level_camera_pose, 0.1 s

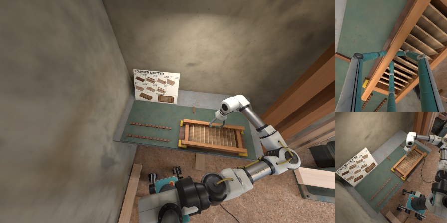R 367 890 394, 0 100 -1, -14 -1 -99, 29, tips 0 -22 200, 17 12 200, -17 12 200. Base. Camera 998, 0 86 51, 100 1 0
R592723348500600499486499401029t500500500i500500500m500500500 B500500500

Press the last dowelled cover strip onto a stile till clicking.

R592723348500600499486499401015t500519494i492487496m508488496
